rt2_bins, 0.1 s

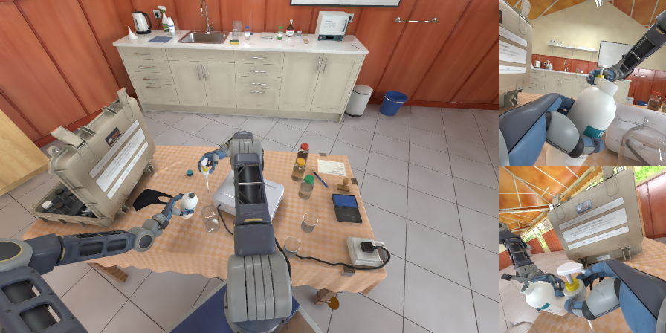R 712 -286 183, -56 77 -32, 81 59 0, 30, tips 13 18 104, 20 61 105, 5 61 105, -9 36 47. L 643 -157 120, -21 -87 -45, -90 35 -25, 52, tips 12 -10 104, 17 -75 107, 3 -73 105, -11 -74 102. Camera 125 -52 829, 54 -44 -72, -63 -77 0

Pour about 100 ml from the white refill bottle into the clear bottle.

0 128 128 128 128 128 128 207 128 128 128 128 128 128 128 128 128 128 128 128 126 128 130 136 119 125 139 128 128 128 128 128 128 128 128 128 128 128 128
